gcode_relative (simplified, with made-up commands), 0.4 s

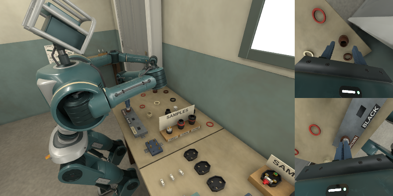R 282 95 67, 0 1 -100, -77 -64 0, 4. L 572 260 66, 1 0 -100, 87 50 0, 56. Base. Camera 103 -684 598, 33 79 -53, 90 -43 -8

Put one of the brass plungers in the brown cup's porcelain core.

T1 G91 G1 X0.0 Y0.1 Z-1.5 A0.0 B0.0 C0.0 S0.0
